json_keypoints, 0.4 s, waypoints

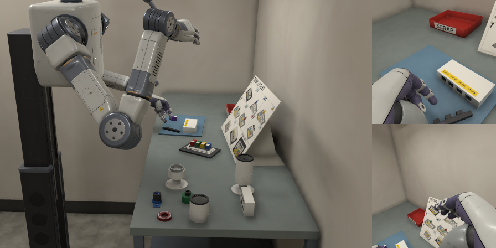R 404 -66 493, -20 75 -63, 84 46 29, 96, tips 15 -12 123, 21 106 124, 4 106 125, -13 107 122, -28 104 102. L 354 381 65, 43 -25 -87, -50 -87 0, 17, tips 15 -24 124, 15 -70 125, 7 -43 74, -10 -40 66, -21 -39 60. Base. Camera 447 -1429 700, 0 94 -34, 100 1 2
{"right": {"points": [428.5, -156.6, 568.5, 355.8, -93.2, 476.5, 453.2, -39.6, 509.6], "thumb": [14.9, -12.0, 123.1], "index": [21.1, 105.6, 124.2], "middle": [3.9, 106.3, 125.3], "ring": [-12.6, 106.7, 121.6], "little": [-28.1, 104.4, 102.2]}, "left": {"points": [302.1, 411.1, 168.7, 345.1, 365.4, 64.7, 363.5, 397.5, 64.7], "thumb": [14.7, -24.3, 124.3], "index": [14.9, -69.6, 125.0], "middle": [6.6, -43.0, 73.8], "ring": [-9.9, -40.3, 65.8], "little": [-21.0, -39.1, 59.7]}, "base": [0.0, 0.0, 0.000]}

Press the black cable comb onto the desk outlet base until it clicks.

{"right": {"points": [429.5, -157.0, 568.0, 356.7, -93.6, 476.2, 454.1, -40.0, 509.2]}, "left": {"points": [315.6, 403.5, 136.9, 357.9, 358.5, 32.4, 375.9, 390.3, 32.4], "thumb": [14.7, -26.7, 124.3], "index": [14.8, -67.6, 125.0], "middle": [6.5, -43.0, 73.6], "ring": [-10.0, -40.2, 65.5], "little": [-21.4, -39.3, 59.1]}, "base": [0.0, -0.6, 0.000]}
